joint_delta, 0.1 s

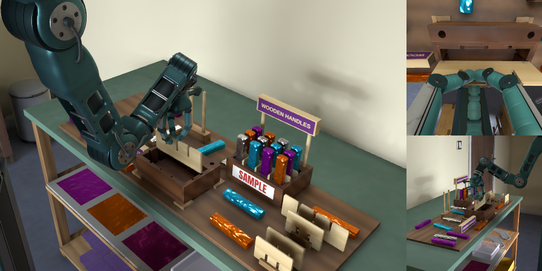R joints -39 13 107 29 -97 138, 347 274 141, -5 -8 -100, 2 -100 8, 2, tips 0 -7 151, 6 3 152, -12 7 153. Torso joints 766. Base. Camera 141 -757 834, 23 81 -55, 97 -26 2

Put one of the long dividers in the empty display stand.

R503496493504510493498t500510495i485492490m520489488 B500500500
